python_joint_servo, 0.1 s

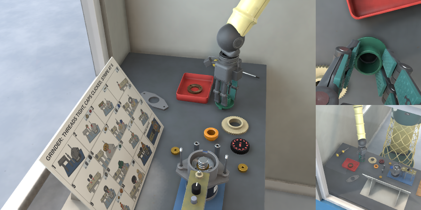R joints 124 31 14 100 -54 -37 70, 737 -356 44, -1 0 -100, -65 -76 0, 38. Torso joints 731. Base. Camera 844 585 760, 11 -77 -63, -99 -10 -5
arm.servo_j([2.163, 0.542, 0.250, 1.748, -0.946, -0.640, 1.225])
arm.gripper.move(0.038)
torso.move(0.731)
base.move(0.000, 0.000, 0.000)

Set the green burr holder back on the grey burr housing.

arm.servo_j([2.179, 0.542, 0.265, 1.752, -0.945, -0.665, 1.225])
arm.gripper.move(0.000)
torso.move(0.732)
